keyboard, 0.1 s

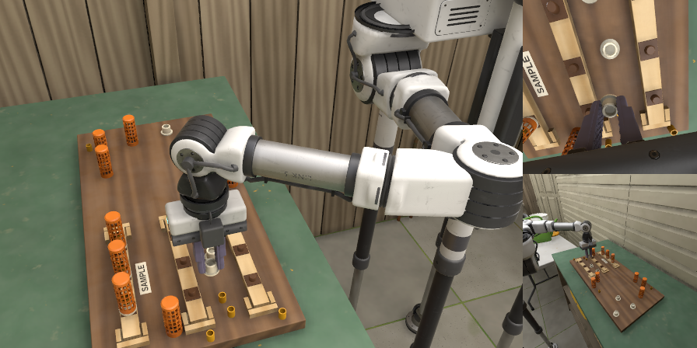R -79 623 571, 0 100 0, 95 0 30, 19. Base. Camera 702, 0 62 79, 100 0 0

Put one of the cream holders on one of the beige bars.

> a7 f3 s7 x6
